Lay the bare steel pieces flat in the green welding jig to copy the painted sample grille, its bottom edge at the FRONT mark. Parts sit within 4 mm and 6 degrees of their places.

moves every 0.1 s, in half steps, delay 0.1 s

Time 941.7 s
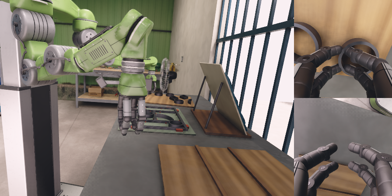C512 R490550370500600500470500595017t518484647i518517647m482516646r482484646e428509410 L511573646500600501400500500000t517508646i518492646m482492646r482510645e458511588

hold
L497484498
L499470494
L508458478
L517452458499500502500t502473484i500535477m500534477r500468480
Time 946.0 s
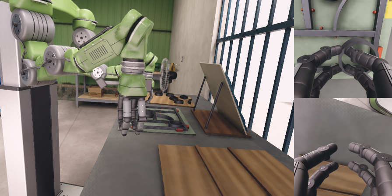C512 R490550369500600500470500595017t518484647i518517647m482516646r482484646e428509410 L499568523493600494400493500000t517507646i518492645m482492645r482510645e429528531

L497508501i498542467m498542466r498459469
L499514502i498542467m498542466r498459469
L499516502i498542467m498542466r498459469
L498510503i498542467m498542466r498459469
L497504505i498542467m498542466r498459469
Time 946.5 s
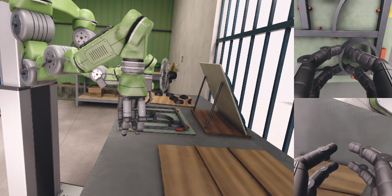C512 R490550369500600500470500595017t518484647i518517647m482516646r482484646e428509410 L498572523494600494400494500000t518508646i518492645m482492645r482510645e428531531

L498504503i498542467m498542466r498459469
L497508501503500499500i498542467m498542466r498459469
L496510499508500498500i498542467m498542466r498459469
L494510498510500500500t502476486i499531481m499531480r499470482
L494506498507500500500t500494498i500508497m500508497r500492497
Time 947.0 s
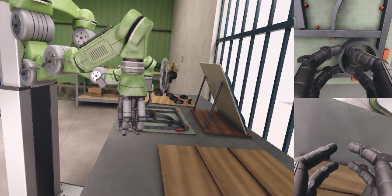C512 R490550369500600500470500595017t518484647i518517647m482516646r482484646e428509410 L498574523494600498400494500000t518508646i518492645m482492645r482510645e428533531

Lt500501500i500499500m500499500r500501500
Lt500501500i500499500m500499500r500501500
L499500502t501502499i500499499m500499499r500501499
Lt501502499i500499499m500499499r500502499
Lt501505500i500496500m500496500r500505500
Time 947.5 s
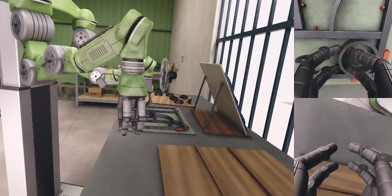C512 R490550369500600500470500595017t518484647i518517647m482516646r482484646e428509410 L498575523494600500400494500006t517511647i518489646m482489646r482512646e427533530

Lt501506500i500494501m500495501r500506501
Lt501506500i500496501m500495501r500506501
L497496501t500502500m500497501r500503501
L497484501r500499500
L504468501r500497500
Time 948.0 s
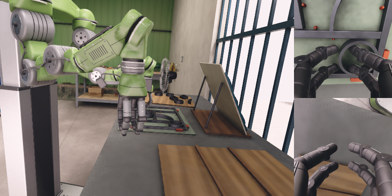C512 R490550369500600500470500595017t518484647i518517647m482516646r482484646e428509410 L498574523494600500400494500017t519517646i518484646m482484646r482519646e427533530

L519444501499500497500t500499500
L530434499500500493500t500501500i500498500m500498500r500501500
L534450497500500493500
L528474498500500493500
Lt500501500
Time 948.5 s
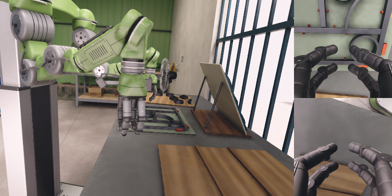C512 R490550369500600500470500595017t518484647i518517647m482516646r482484646e428509410 L505561522498600500400498500019t518517646i518483646m482482647r482518646e432524530

L502496501
hold
hold
hold
hold
B499504495
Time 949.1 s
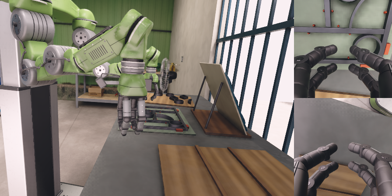C512 R490550369500600500470500595017t518484647i518517647m482516646r482484646e428509410 L506560522500600500400500500020t518518646i518482646m482482647r482518646e434524529

B496512485
B492523472
B488534459
B486543448
B484550439
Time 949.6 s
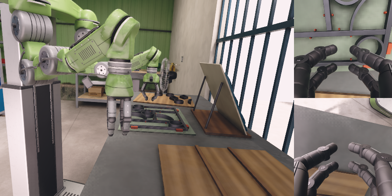C512 R479550370500600501478499597017t518484647i518517647m482516646r482484646e420509416 L507560521500600500400500508020t518518646i518482646m482482647r482518646e435524535

B483556433
B483559428
B483561426
B482560428
B483556432
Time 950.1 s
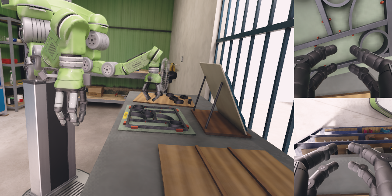C512 R447550379500600500500500600017t518484647i518517647m482516646r482484646e399509439 L510560520500600500405500531020t518518646i518482646m482482647r482518646e445524550

B485550439
B487543447
B489534458
B492524470
B496513484
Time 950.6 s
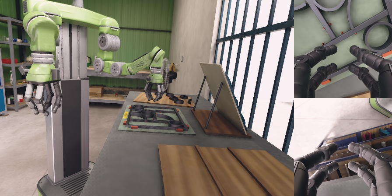C512 R419549396500600500524500597017t518484647i518517647m482516646r482484646e386509463 L512561518500600500415500552020t518518646i518482646m482482647r482518646e455524561

hold
hold
hold
hold
hold
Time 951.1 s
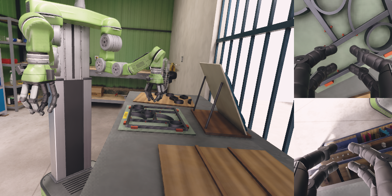C512 R414550398500600501528500596017t518484647i518517647m482516646r482484646e385509466 L513561516500600500417500556020t518518646i518482646m482482647r482518646e457524563

hold
hold
hold
hold
L504498508
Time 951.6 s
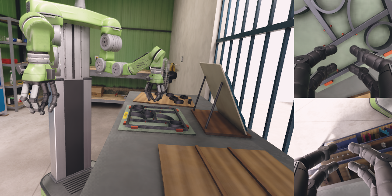C512 R414550399500600500528500596017t518484647i518517647m482516646r482484646e385509466 L513561517500600500417500556020t518518646i518482646m482482647r482518646e456524563

L515498520500498500500
L537500545500494500500
L558500567500492500500
L572498582500492500500
L581498590500490500500
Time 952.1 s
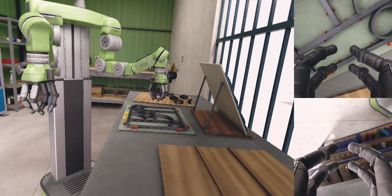C512 R414550398500600500528500596017t518484647i518517647m482516646r482484646e385509466 L520561525500600500415500553020t518518646i518482646m482482647r482518646e460524564

L583500594501488498500
L583498594501490498500
L583498594501490498500e556492521
Re501502498 L582498593499488497500e556478524
L582498593501490496500e561478528
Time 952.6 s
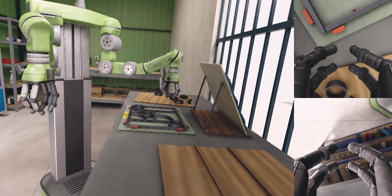C512 R414550399500600500528500596017t518484647i518517647m482516646r482484646e385509466 L544561550499600500410499544020t518518646i518482646m482482647r482518646e474522570

L582498593502490497500
L577500585502490497500
L566502573501492496500
L544516550501494496500
L522530528
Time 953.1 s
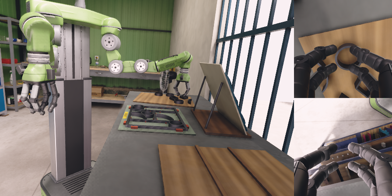C512 R414550399500600500528500596017t518484647i518517647m482516646r482484646e385510466 L565561573499600500406499535020t518518646i518482646m482482647r482518646e491516577

L506530512
L499520502501500498500
L497508498
hold
hold
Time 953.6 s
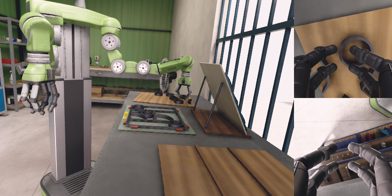C512 R414550399500600500528500596017t518484647i518517647m482516646r482484646e385510466 L569567577500600500406500534020t518518646i518482646m482482647r482518646e493520579

hold
hold
L496498499
hold
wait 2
L499506502
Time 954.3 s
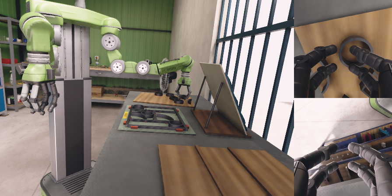C512 R414550399500600500528500596017t518484647i518517647m482516646r482484646e385510466 L568568577500600500406500534020t518518646i518482646m482482647r482518646e493520579

L499516502
L499524502
L497524501t500497500i500502500m500503500r500498500
L497516501t500495500i500505500m500505500r500496500
L497506501m500505500
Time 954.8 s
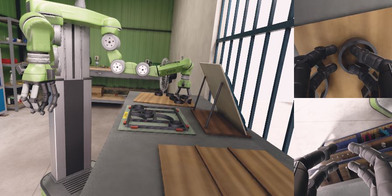C512 R414550399500600500528500596017t518484647i518517647m482516646r482484646e385510466 L568573577500600500406500534018t518517646i518483646m482483647r482518646e492522579

Lt500495500i500505500m500505500r500496500
Lt500495500i500505500m500505500r500496500
Lt500495500i500505500m500505500r500496500
Lt500501500i500505500m500506500r500496500
Lt500498499i500502499m500503499r500499500
Lt500485493i500520490m500521490r500481491
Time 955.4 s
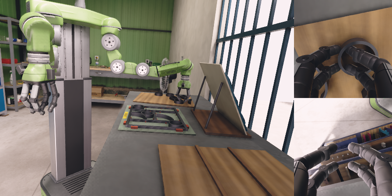C512 R414550399500600500528500596017t518484647i518517647m482516646r482484646e385510466 L569573577500600500406500534007t518512647i518489647m482490648r482512647e492523579

L497496501500498500500t500473485i500534478m500534477r500466479
L497486501t500474485i500534478m500534477r500466479
L495472497t501476486
L487458484m500532479
L476454464500498500500
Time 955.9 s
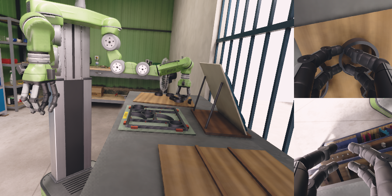C512 R414550399500600500528500596017t518484647i518517647m482516646r482484646e385510466 L568570576500600500406500533000t517508646i518492645m482493646r482510646e492522579

L461466434502494501500t502474484i500535476m500536475r500464475
L446486409502492501500t502471481i500539471m500539470r500460471
L438496396502492501500t502469478i500542466m500542465r500457466
L436498392501492503500
L436498392502490504500m500542466e467498460
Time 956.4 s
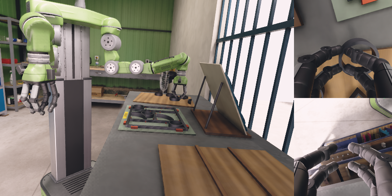C512 R414550399500600500528500596017t518484647i518517647m482516646r482484646e385510466 L556564555501600501404500527000t517508645i518493645m482493645r482510645e483519571

L436500392502490504500
L437500391501492503500
L436500392501492503500
L436498392501490503500
L436498392501490503500
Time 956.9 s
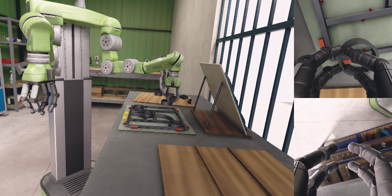C512 R414550399500600500528500596017t518484647i518517647m482516646r482484646e385510466 L540564528499600503402498520000t517507645i518493645m482493645r482510645e473518560

L437498391501492503500e489490453
L437498394500492500500e490492452
L439498395500490500500e492488448
L437498394501490503500e495484443
L436498395501492503500e496488439
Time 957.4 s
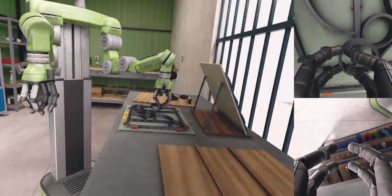C512 R414550398500600500528500596017t518484647i518517647m482516646r482484646e385510466 L521565495498600505401497510000t517507645i518493645m482493645r482510645e469514548

Re502500497 L438498396499492502500e496492436
L437498394499492502500
L440498397500492500500
L446500409500492500500
L455504425499494502500
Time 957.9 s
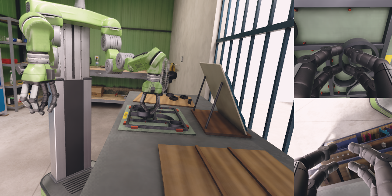C512 R414550398500600500528500596017t518484647i518517647m482516646r482484646e385510466 L506565468496600507400496502000t517507645i518493645m482493645r482510645e467509530

L473510455497496501500
L490514483
L498510499
hold
L501498503t503470479i499542466m499542466r499457466
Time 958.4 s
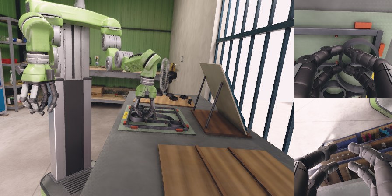C512 R414550398500600500528500596017t518484647i518517647m482516646r482484646e385510466 L499568456496600506400496499000t517507645i518493645m482493645r482510645e466507521

Li499542466m499542466r499457466
Li499542466m499542466r499457466
L499498504i499542466m499542466r499457466
L500498507498500499500i499542466m499542466r499457466
L500502507i499542466m499542466r499457466
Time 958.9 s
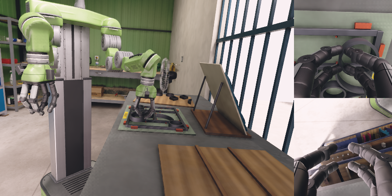C512 R414550398500600501528499596017t518484647i518517647m482516646r482484646e385510466 L499568456496600506400496499000t517507645i518492645m482493645r482510645e466507521

L498506506i498542466m498542466r499457465
L498510503i498542466m498542466r498457465
L499516502i498542466m498542466r498457465
L500512500i498542466m498542466r498457466
L500504500i498542466m498542466r498457466
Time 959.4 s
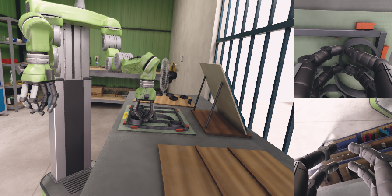C512 R414550398500600501528500596017t518484647i518517647m482516646r482484646e385510466 L499571457496600506400496499000t517507645i518492645m482493645r482510645e465509522

L499502502498500499500i498542466m498542466r498457466
L499506502496500499500i498542467m498542467r498457466
L498510503493500500500i498542467m498542467r498457466
L495510504490500500500t502476486i498534477m498534477r498465477
L495508504t501491496i499513494m499513494r499487494
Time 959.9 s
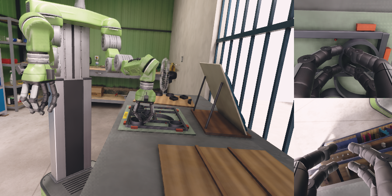C512 R414550399500600500528500596017t518484647i518517647m482516646r482484646e385510466 L499574456497600502400497500000t517507645i518493645m482493645r482510645e465512523

L498504503t500501500i500500501m500500501r500501500
Lt500501500i500499500m500499500e503530499
Lt501501500i500498500m500499500r500501500e503526499
Lt501501499i500498499m500498499r500501499
Lt501503499i500497499m500498499r500503499
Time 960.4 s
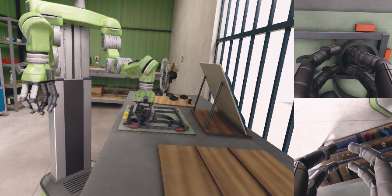C512 R414550398500600500528500596017t518484647i518517647m482516646r482484646e385510466 L498575456497600500400497500005t517510646i518490646m482490646r482512646e464516525

Lm500498499
Li500498500m500498500
Lt500501500i500499500m500499500
Lr500499500
L501498506
Lt500499500
L501498506r500498500
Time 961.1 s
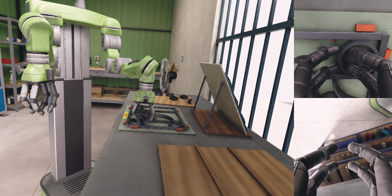C512 R414550398500600501528500596017t518484647i518517647m482516646r482484646e385510466 L498575457497600500400497500010t517514645i518487645m482488645r482514645e464516525

hold
Lr500498500
hold
L501492503r500498500
L499480504
L504464515r500498500
L512452535e504492519
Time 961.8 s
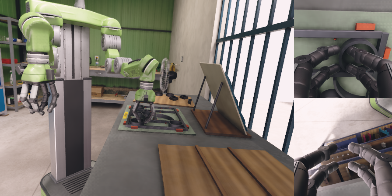C512 R414550398500600501528500596017t518484647i518517647m482516646r482484646e385510466 L499573457497600500400497500010t517513645i518487645m482488645r482513645e464516525

L523456565t500503501i500496501m500496501r500503501
L536478595500500500500t501504501m500495501r500505501
L542494614t501504501i500496501r500505501
L545500621t501503501i500497501
L546502624m500498500r500502500
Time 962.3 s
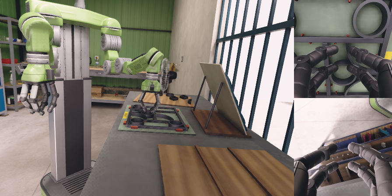C512 R414550398500600501528499596017t518484647i518517647m482516646r482484646e385510466 L506565476497600499400497500016t518516646i518484646m482484646r482516646e464517539

L546502624503500499500
L544500623r500501500
L541500623
L540500625
L539502627
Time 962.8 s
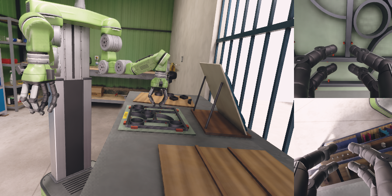C512 R414550398500600501528499596017t518484647i518517647m482516646r482484646e385510466 L519565509498600499400498500019t518518647i518482647m482482646r482518646e462520558

L537502625501500498500
L536500627
L533500625
L532502626
L531502628
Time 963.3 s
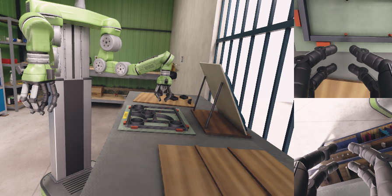C512 R414550399500600501528499596017t518484647i518517647m482516646r482484646e385510466 L529565543498600499400498500019t518518647i518482647m482482646r482518646e461524570

L528500629
L526500627
L524500626
L523500628502498497500
L522500630
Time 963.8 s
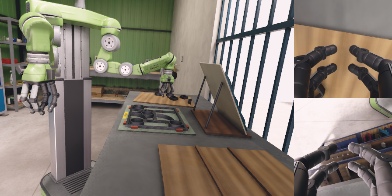C512 R414550399500600500528500596017t518484647i518517647m482516646r482484646e385510466 L537565578498600499400498500019t518518647i518482647m482482646r482518646e464524580

L519500630
L518500629
L517500631
L517500631e534486553
L516500625
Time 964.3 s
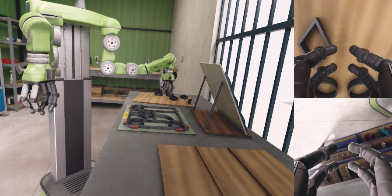C512 R414550399500600500528500596017t518484647i518517647m482516646r482484646e385510466 L543565613499600499400499499019t518518647i518482647m482482646r482518646e473524592

L514502614
L509508586502500497500
L504512551
L501512523
hold
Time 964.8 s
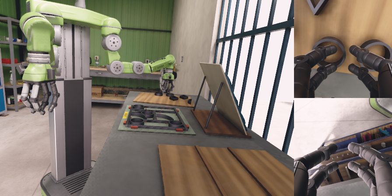C512 R414550399500600500528500596017t518484647i518517647m482516646r482484646e385509466 L546567638499600499400499499019t518518647i518482647m482482646r482518646e480522604

L497500501
hold
hold
hold
hold
L497498498
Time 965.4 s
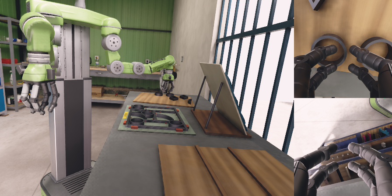C512 R414550399500600500528500596017t518484647i518517647m482516646r482484646e385509466 L547568640500600500400500499019t518518647i518482647m482482646r482518646e480523604

hold
L497498498
hold
hold
L500500500500502500500
L502506501
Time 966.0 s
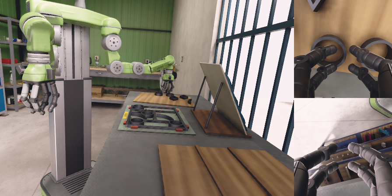C512 R414550399500600500528500596017t518484647i518517647m482516646r482484646e385509466 L547568639500600500400500499019t518518647i518482647m482482646r482518646e480523604

L500518500
L497526501t500497500i500503500m500502500r500498500
L497520501t500495500i500505500m500504500r500496500
Lt500495500m500504500
L497500501t500495500i500505500m500504500r500496500
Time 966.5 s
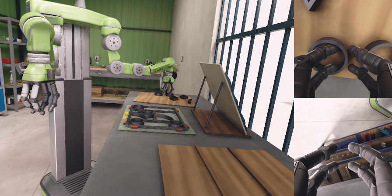C512 R414550399500600500528500596017t518484647i518517647m482516646r482484646e385509466 L547573639500600500400500500017t518516647i518483647m482483646r482517646e480525604

Lt500495500i500505500m500504500r500496500
Lt500495500i500505500m500504500r500496500
Lt500500499i500501500m500499500r500496500
Lt500500499m500499500r500495500
Lt500497499i500503499m500502499r500499500
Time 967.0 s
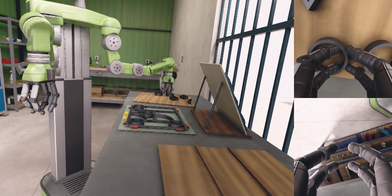C512 R414550399500600500528500596017t518484647i518517647m482516646r482484646e385509466 L547573639500600500400500500006t518511647i518489647m482487647r482511647e480526604

L498496499t500484493i500522489m500522490r500482491
L498486499t500474486i500536478m500535480r500469480
L498472496t500474485i500536476m500536478r500466478
L494458477t500475485i500537476r500467478
L490452452t499475485i500538475r500467478
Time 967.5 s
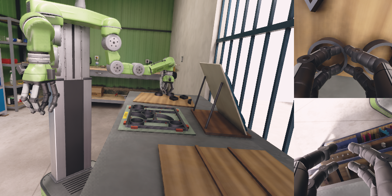C512 R414550399500600500528500596017t518484647i518517647m482516646r482484646e385509466 L547571639500600500400500500001t519508646i518490646m482491645r482508645e480524604

L485466419t499472483i500541470m500537475r500463474
L483486391498500499500t499469479i500544465m500540470r500460469
L480496377t499468478i500546462m500542468r500458466
L480498374496500499500e463510448
L479498371
